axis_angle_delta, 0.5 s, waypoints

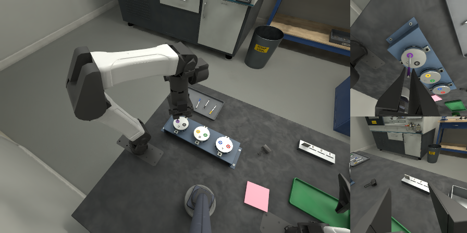R 283 -368 128, 80 53 -27, 58 -80 14, 75. L 221 212 112, -20 -17 -97, 67 -74 -1, 14. Camera -99 36 633, 48 28 -83, 51 -86 0

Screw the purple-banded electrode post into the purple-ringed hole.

right rotation: -0.39 0.16 -0.91 0.1
left position: 0.0 -0.1 0.0; rotation: 0.00 0.00 1.00 54.9
